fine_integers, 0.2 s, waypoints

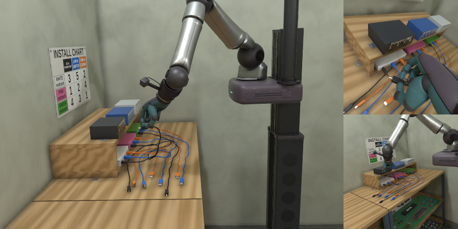R 503 306 187, 27 14 -95, 52 -86 2, 2, tips 17 34 106, 19 57 108, 6 45 62, -10 43 56, -22 42 51. Base. Camera 341 1432 496, 5 -97 -22, -100 -4 -5
50301,30589,18687,-29265,-8209,-4595,151,1750,3447,10623,1928,5676,10848,604,4521,6239,-967,4315,5565,-2203,4183,5071,0,0,0

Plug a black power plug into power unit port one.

51198,28816,18991,-30352,-5191,-4672,0,1950,4847,9823,2128,4276,9948,606,4443,6306,-976,4337,5552,-2172,4184,5069,19,-2,5
